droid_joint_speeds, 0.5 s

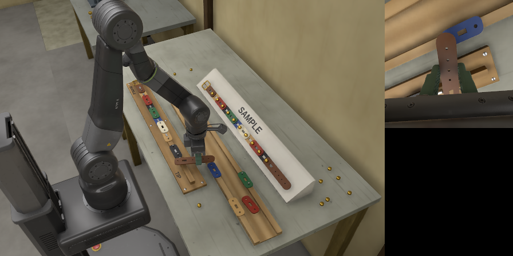R joints -6 29 116 0 35 27, 396 -27 62, 0 0 -100, -35 -94 0, 29. Torso joints 477. Base. Camera 83 -791 1020, 26 67 -70, 91 -41 -5

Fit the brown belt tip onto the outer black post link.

[-0.01, -0.05, 0.09, -0.01, -0.04, 0.74, 1.00, 0.000, 0.000, 0.000, 0.000]
